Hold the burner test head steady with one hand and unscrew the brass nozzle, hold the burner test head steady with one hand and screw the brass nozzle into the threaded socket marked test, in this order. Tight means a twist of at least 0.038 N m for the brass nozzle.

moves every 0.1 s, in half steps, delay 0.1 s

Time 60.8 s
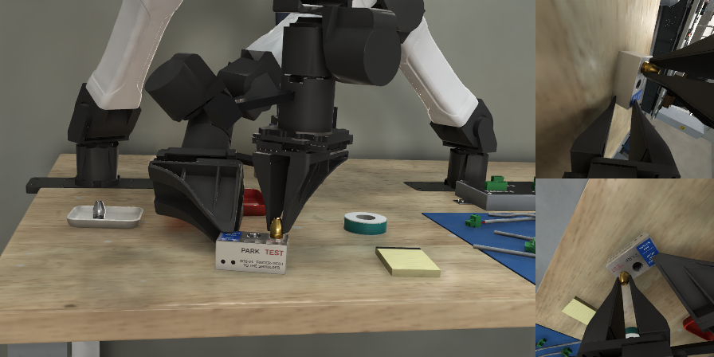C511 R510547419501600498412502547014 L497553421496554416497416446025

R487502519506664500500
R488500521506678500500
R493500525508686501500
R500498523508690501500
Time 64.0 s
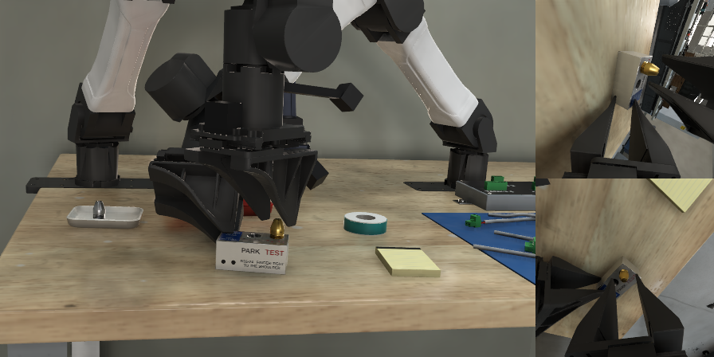C511 R509545419503600497579495439031 L497552421496554416497416446025

R480502497499304508500
R485502488497304508500
R492502482493304508500
R498502476491304507500
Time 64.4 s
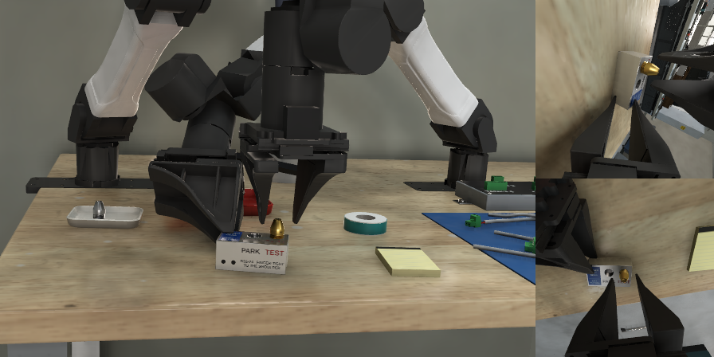C511 R509545418503600497595498532031 L497552421496554416497416446025

R503500474489302507500
R508500473489302507500
R513496475487302506500
R518492474487302506500
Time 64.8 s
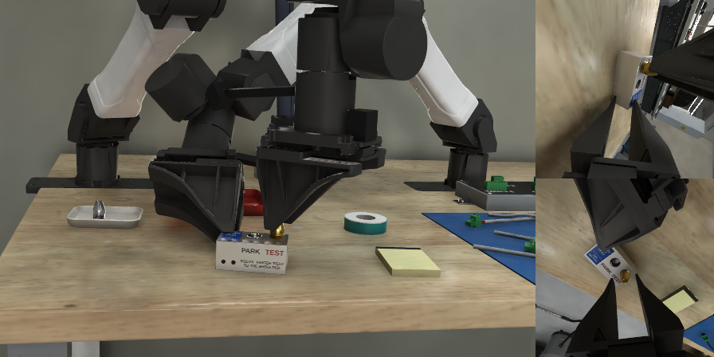C511 R510546417503600497535501594031 L497552421496554416497416446025

R521492476487300506500
R523494478488306504500
R519496483490332505500
R512500490492368504500
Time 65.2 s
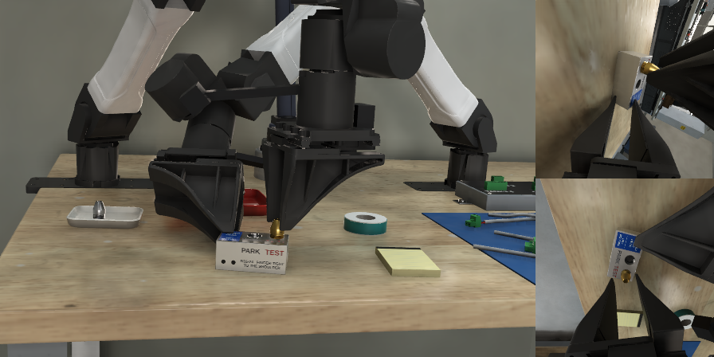C511 R510545417503600498450503587031 L497552421496554416497416446025

R505506493495410502500
R498510499
R498508499
hold
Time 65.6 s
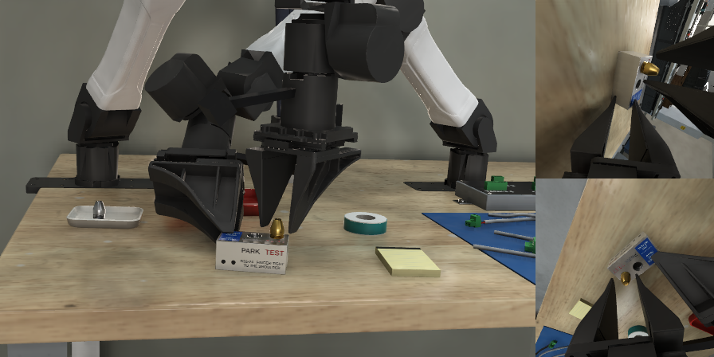C511 R510547418502600499414502550031 L497552421496554416497416446025

hold
R503496491496496499500
hold
hold
